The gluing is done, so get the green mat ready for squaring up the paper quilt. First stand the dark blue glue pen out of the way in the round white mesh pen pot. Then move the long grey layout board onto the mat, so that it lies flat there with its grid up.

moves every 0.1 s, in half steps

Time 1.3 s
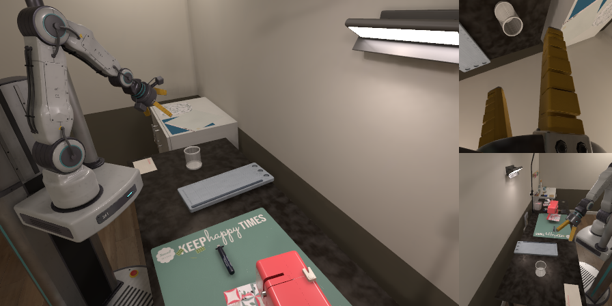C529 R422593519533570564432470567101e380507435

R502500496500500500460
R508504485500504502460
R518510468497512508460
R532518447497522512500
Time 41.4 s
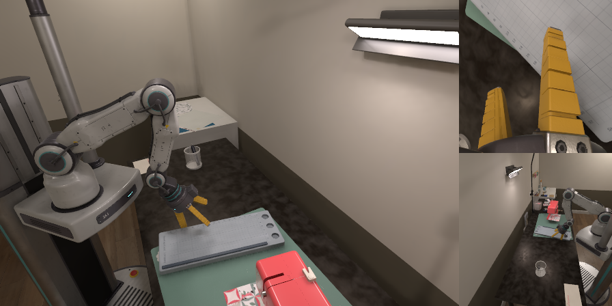C529 R463673430550587507470525408101e447555429

R507498453500512500500
R507498454500512500500
R509498453500512500500
R511498453500512500500
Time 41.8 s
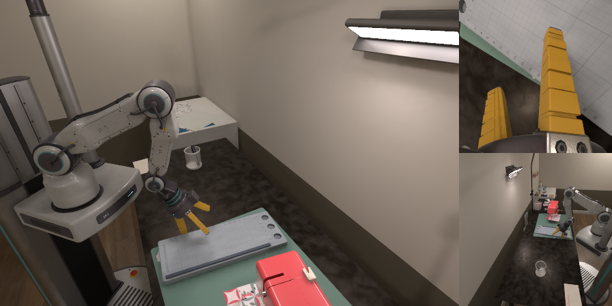C529 R465672421550587502460525412101e447554421

R511500453498512500500
R511500453498510498500
R511500457498508498500
R512500463498508498500
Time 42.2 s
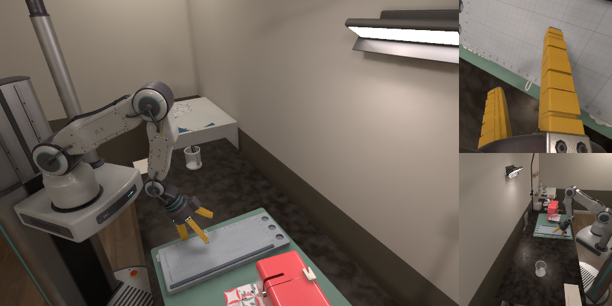C529 R466672413550587498453525415101e447554414

R509500477
hold
hold
hold
hold
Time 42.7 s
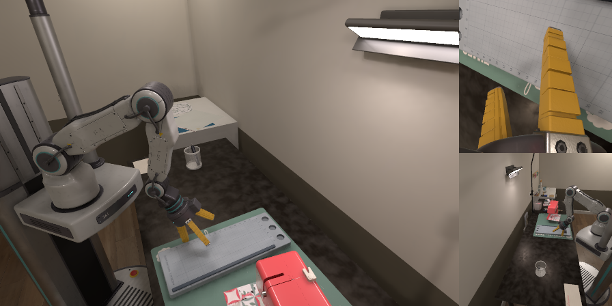C529 R467672411550587497451525416101e447553412

R499492508500496500500
R498480516500492500500
R507460513
R518442504
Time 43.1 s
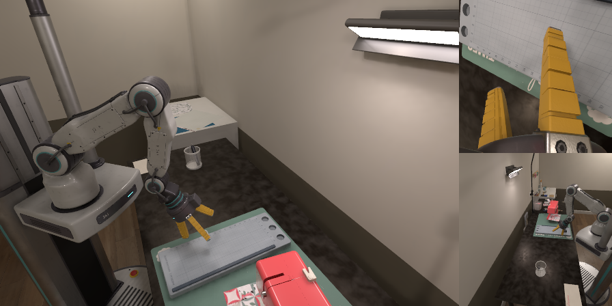C529 R468667413550587498454525415101e444548413

R518426500
R512418499
R504414498
R500416498
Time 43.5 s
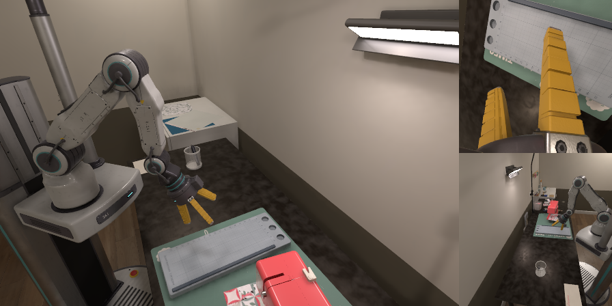C529 R471649413550587498454525415101e432531414

R498434498
R498454498
R500476498
hold
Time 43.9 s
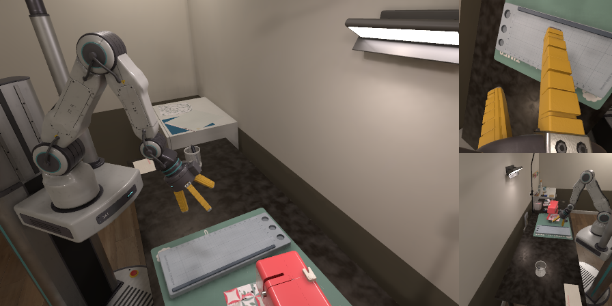C529 R471638413550587498454525415101e422522414

hold
hold
hold
hold
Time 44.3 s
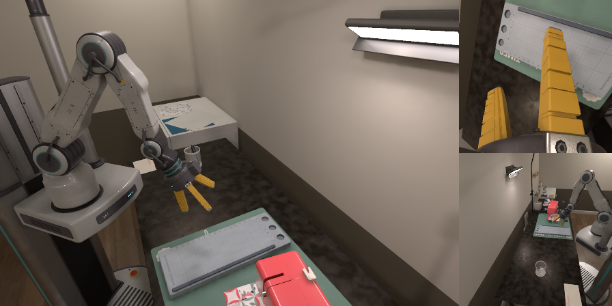C529 R471639413550587498454525415101e422522414

hold
hold
hold
hold
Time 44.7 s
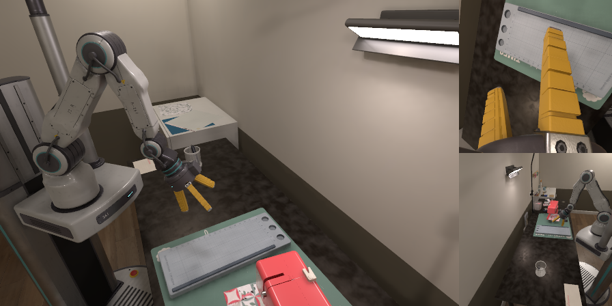C529 R471639413550587498454525415101e422522414

done
